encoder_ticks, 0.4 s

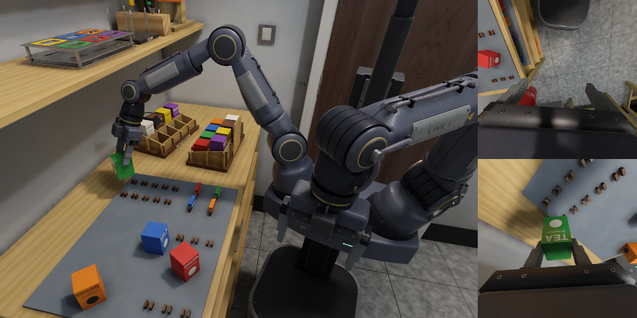R joints 59 17 -12 83 18 47 -58, 292 -681 146, 35 -15 -92, 40 92 0, 49. L joints -41 36 -4 74 -14 83 41, 445 -33 267, 0 0 -100, 0 100 0, 110. Torso joints 498. Base. Camera 777 -37 655, -75 -34 -57, -44 89 5
2719,2240,1914,2996,2250,2584,1389,49,1582,2459,2008,2889,1892,2991,2516,110,498,0,0,2048

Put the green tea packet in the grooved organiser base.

2810,2192,1853,3026,2300,2588,1412,45,1582,2459,2008,2889,1892,2990,2516,110,498,0,0,2048
